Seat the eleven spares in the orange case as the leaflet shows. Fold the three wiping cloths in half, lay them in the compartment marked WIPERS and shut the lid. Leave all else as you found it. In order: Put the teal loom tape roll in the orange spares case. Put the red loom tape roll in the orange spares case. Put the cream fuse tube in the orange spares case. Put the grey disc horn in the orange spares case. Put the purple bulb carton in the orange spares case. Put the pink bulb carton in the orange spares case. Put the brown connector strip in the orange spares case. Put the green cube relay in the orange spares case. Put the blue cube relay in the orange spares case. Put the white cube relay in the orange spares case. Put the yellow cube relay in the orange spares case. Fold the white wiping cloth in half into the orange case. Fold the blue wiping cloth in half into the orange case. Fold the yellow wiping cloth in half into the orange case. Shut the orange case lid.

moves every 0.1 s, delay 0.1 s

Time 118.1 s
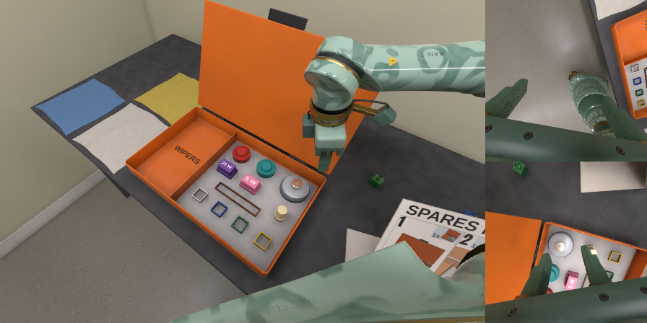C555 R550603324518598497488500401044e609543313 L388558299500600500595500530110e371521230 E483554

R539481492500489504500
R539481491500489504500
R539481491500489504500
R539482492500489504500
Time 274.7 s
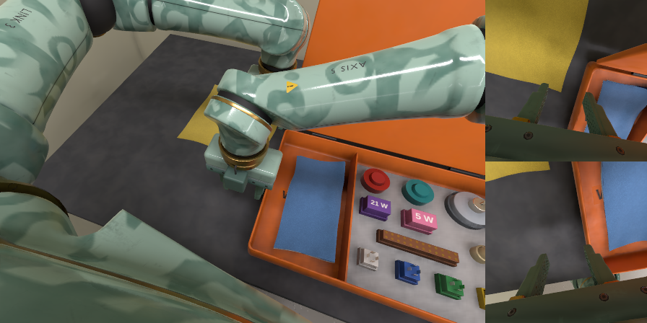C557 R503604299499600501594501467052e568522279 L519603344499600500594501467052e448536339 E529557

B517554500
B515548501
B512538501
B508527500
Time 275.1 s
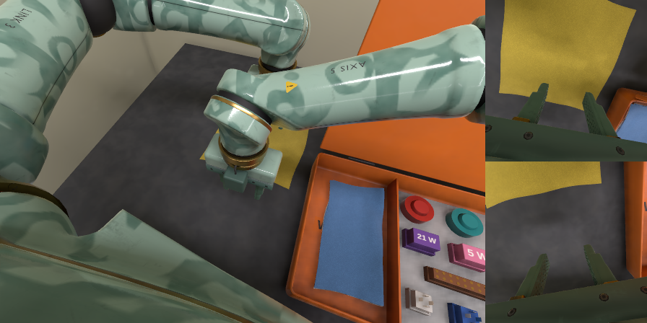C557 R503604298499600500594501467052e569522278 L519603344500600500594500467052e448536338 E529557

B504514500
hold
hold
hold
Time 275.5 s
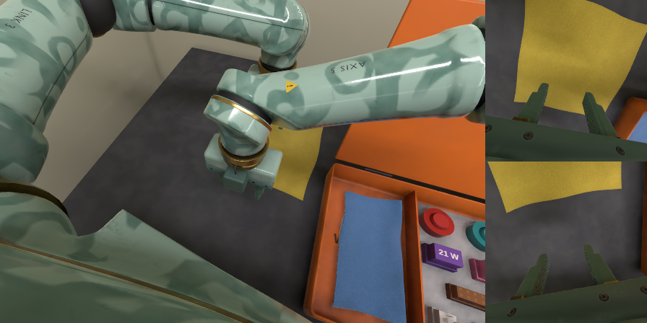C557 R503604298499600500594501467052e569522279 L519603344500600500594500467052e448536338 E529557

hold
hold
R501502502 L502502502
R503504506 L504504505
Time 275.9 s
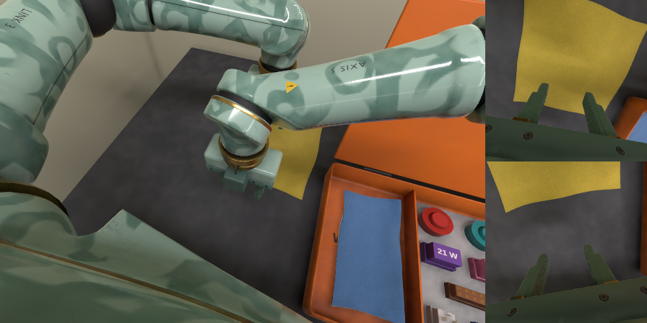C557 R503604298499600501594501467052e569522279 L519603344500600500594500467052e448536338 E529557

R505507510500501500500 L505507509500501500500
R506510514 L506510513
R507513518500501500500 L508513517
R508515520 L509515519500501500500
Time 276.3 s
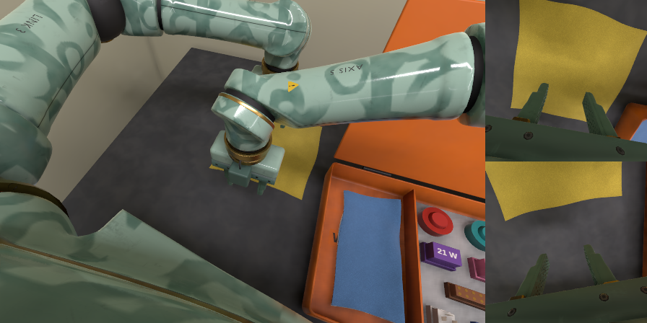C557 R505607303499600500594501466052e569525279 L521606348499600500594501466052e451539338 E529557

R508515521500501499500 L510515520
R508515522 L510516520500501499500
R508516521500502500500 L510516521501502499500
R509516521 L510516520
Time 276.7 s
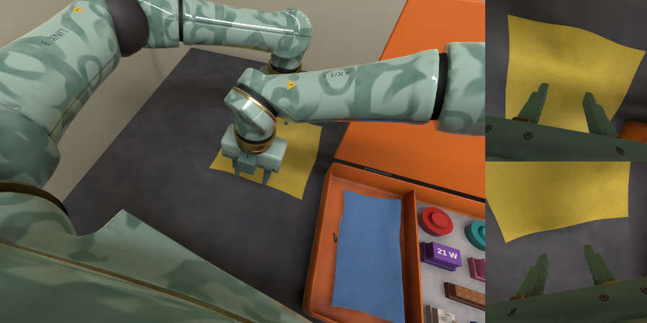C557 R509614313500600500594500465052e567530280 L525613357500600499594500465052e457544338 E529557

R509516521501501500500 L510516519500501500500
R507516519501501499500 L509517518500501500500
R505517513 L506517512
R502517506 L503517506
